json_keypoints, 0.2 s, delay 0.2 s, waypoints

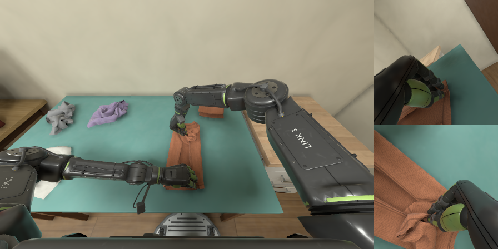R 514 18 842, -2 -47 -88, 2 88 -47, 0, tips 15 40 125, 21 51 126, 3 49 125, -12 47 121, -28 49 109. L 258 -22 828, 2 -58 -82, -3 82 -58, 0, tips 15 -39 125, 22 -53 126, 4 -51 126, -12 -47 121, -28 -49 109. Base. Head 0 48. Camera 102 2 1368, 67 0 -74, 0 -100 0
{"right": {"points": [516.0, 73.7, 947.7, 513.8, 8.7, 846.3, 514.3, 26.4, 836.9], "thumb": [14.9, 39.7, 125.1], "index": [21.2, 51.2, 125.9], "middle": [3.4, 49.3, 124.8], "ring": [-12.4, 47.2, 121.2], "little": [-27.7, 49.2, 109.2]}, "left": {"points": [255.9, 47.1, 926.0, 257.7, -13.9, 822.3, 258.4, -30.2, 833.8], "thumb": [15.5, -38.8, 125.2], "index": [22.4, -52.6, 126.3], "middle": [4.0, -50.5, 126.0], "ring": [-12.0, -47.0, 121.4], "little": [-27.6, -48.7, 109.3]}, "base": [0.0, 0.0, 0.000], "head": [0.002, 0.836]}

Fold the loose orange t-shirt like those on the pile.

{"right": {"points": [516.3, 71.2, 947.4, 514.0, 6.2, 846.1, 514.5, 23.8, 836.7], "thumb": [17.3, 60.4, 116.6], "index": [19.7, 37.6, 120.4], "middle": [4.1, 45.0, 122.7], "little": [-27.5, 49.8, 109.1]}, "left": {"points": [256.0, 47.0, 926.2, 257.9, -14.0, 822.4, 258.5, -30.4, 834.0], "thumb": [16.9, -60.2, 116.7], "index": [20.2, -40.1, 121.4], "middle": [4.8, -43.7, 122.6], "ring": [-12.0, -46.9, 121.4], "little": [-27.2, -49.7, 109.3]}, "base": [0.1, 0.0, 0.000], "head": [0.005, 0.835]}
